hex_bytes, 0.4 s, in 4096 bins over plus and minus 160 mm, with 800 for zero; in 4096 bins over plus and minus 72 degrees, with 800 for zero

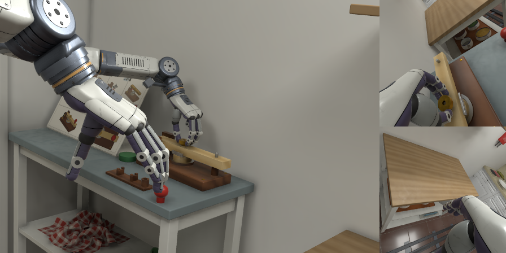R -81 248 680, 0 100 0, 100 0 1, 96, tips 15 -12 123, 21 106 124, 4 106 125, -13 107 122, -28 104 102. L 19 427 1537, 0 100 -1, -81 0 59, 24, tips 15 -28 124, 24 -67 125, 6 -67 125, -10 -43 56, -22 -42 51. Base. Camera 1409, 2 24 97, 100 -8 0

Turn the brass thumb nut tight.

8008008008008008000008008008008008008008008008008008008008008008007FA7FA7F78027FF4F9A9D8018E78358137728187F677481A800800800800800800800800800
